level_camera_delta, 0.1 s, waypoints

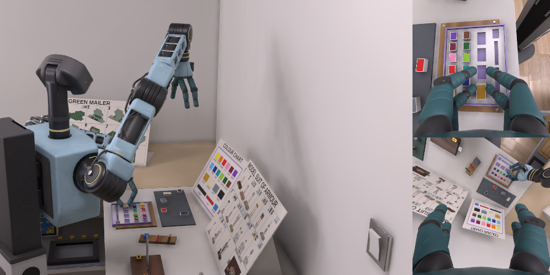R -78 468 1846, 0 100 0, -63 0 78, 112, tips 19 -66 131, 19 66 131, -19 66 131, -19 -66 131. L -283 894 1943, 16 86 -48, -98 9 -17, 14, tips 19 15 131, 19 -15 131, -19 -16 131, -19 16 131. Base. Camera 931, 1 31 95, 100 -2 0

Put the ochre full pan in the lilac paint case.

R500500500500500500500t500500500i500500500m500500500r500500500 L497504501500499501501t500500500i500500500m500506498r500494499 B500500500
